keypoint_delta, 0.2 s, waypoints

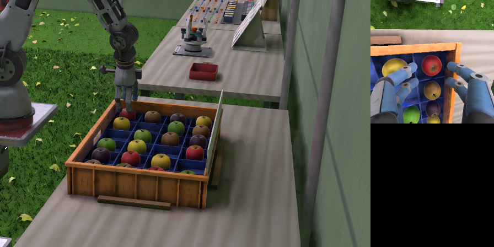R -162 686 1977, 4 97 25, 13 -25 96, 60, tips 18 -38 147, 18 38 147, -18 38 147, -18 -38 147. Base. Camera 797, 2 35 93, 100 -6 0

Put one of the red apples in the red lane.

R501524509499498500497506484t500505500i500495500m500495500r500505500 B500501500
